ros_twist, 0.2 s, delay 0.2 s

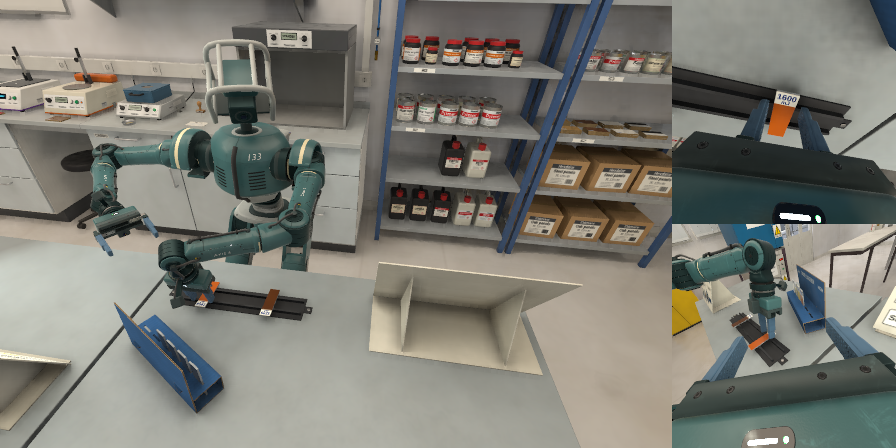R 442 -184 168, 52 82 -22, 84 -54 0, 110. L 479 20 34, -27 -2 -96, 6 -100 0, 42. Base. Camera 1051 521 751, -81 -16 -57, -21 98 2

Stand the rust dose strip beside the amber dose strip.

right_twist: {linear: {x: 0.000, y: 0.000, z: 0.000}, angular: {x: 0.00, y: 0.00, z: 0.00}}
right_gripper: {position: 0.110}
left_twist: {linear: {x: 0.000, y: -0.001, z: -0.003}, angular: {x: 0.00, y: 0.00, z: 0.00}}
left_gripper: {position: 0.042}
cmd_vel: {linear: {x: 0.000, y: 0.000}, angular: {z: 0.00}}
